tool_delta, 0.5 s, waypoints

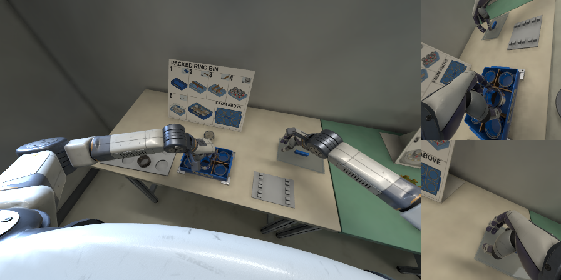R 334 603 403, -24 97 8, 33 0 94, 29, tips 15 25 125, 23 69 126, 6 69 125, -10 40 66, -21 39 59. L -21 590 316, -6 100 -4, -86 -7 -51, 31, tips 15 -15 124, 15 -78 125, 7 -45 63, -10 -43 56, -22 -42 51. Base. Head 9 54. Camera 671, 0 81 58, 100 0 0

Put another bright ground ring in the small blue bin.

R500500500500500500501t500500500i500500500m500500500r500500500l499500498 L500499514500500501485t501487498i502514498m500500500r500500500l501501500 B500500500 E500500
